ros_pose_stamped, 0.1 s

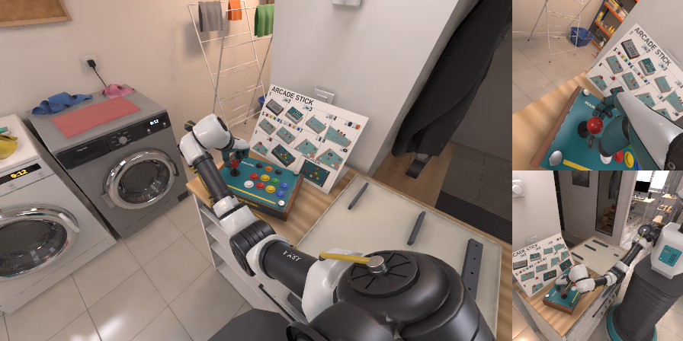R 563 -346 113, 0 0 -100, 38 -93 0, 35, tips 15 22 124, 24 72 125, 6 73 125, -10 40 59, -21 39 53. Base. Head -38 42. Camera 71 -54 611, 57 -46 -69, -61 -79 2
pose: {position: {x: 0.5626, y: -0.3456, z: 0.1131}, orientation: {x: -0.981, y: -0.193, z: -0.001, w: 0.000}}
gripper: {position: 0.0354}
thumb: {thumb_x: 0.0150, thumb_y: 0.0220, thumb_z: 0.1240}
index: {index_x: 0.0239, index_y: 0.0719, index_z: 0.1249}
middle: {middle_x: 0.0064, middle_y: 0.0730, middle_z: 0.1251}
ring: {ring_x: -0.0096, ring_y: 0.0404, ring_z: 0.0587}
little: {little_x: -0.0215, little_y: 0.0394, little_z: 0.0534}
base: {forward: 0.0000, left: 0.0000, turn_left: 0.000}
head: {pan: -0.662, tilt: 0.733}

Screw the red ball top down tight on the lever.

pose: {position: {x: 0.5626, y: -0.3467, z: 0.1129}, orientation: {x: -0.907, y: -0.421, z: 0.000, w: 0.001}}
gripper: {position: 0.0425}
thumb: {thumb_x: 0.0151, thumb_y: 0.0179, thumb_z: 0.1240}
index: {index_x: 0.0239, index_y: 0.0758, index_z: 0.1249}
middle: {middle_x: 0.0065, middle_y: 0.0763, middle_z: 0.1247}
ring: {ring_x: -0.0096, ring_y: 0.0409, ring_z: 0.0617}
little: {little_x: -0.0215, little_y: 0.0395, little_z: 0.0557}
